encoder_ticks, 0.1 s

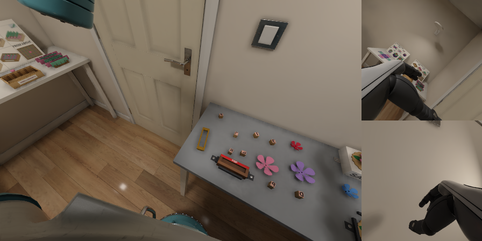R joints -2 45 22 117 -1 -25 -7, 528 -535 301, 69 -68 -24, 67 48 56, 23, tips 15 21 125, 15 73 125, 6 43 74. L joints -3 147 32 134 -115 106 28, 451 368 542, 93 35 -10, 35 -94 0, 96, tips 15 12 123, 21 -106 124, 4 -106 125. Torso joints 310. Base. Camera 141 20 561, 62 17 -77, 26 -96 0
2024,2560,2302,3374,2039,1767,1972,23,15,21,125,15,73,125,6,43,74,2009,3716,2411,3575,739,3248,2365,96,15,12,123,21,-106,124,4,-106,125,310,0,0,2048

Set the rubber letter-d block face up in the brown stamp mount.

1963,2575,2323,3377,2153,1719,2029,23,15,21,125,15,74,125,6,44,74,2009,3716,2411,3575,739,3248,2365,96,15,12,123,21,-106,124,4,-106,125,310,0,0,2048
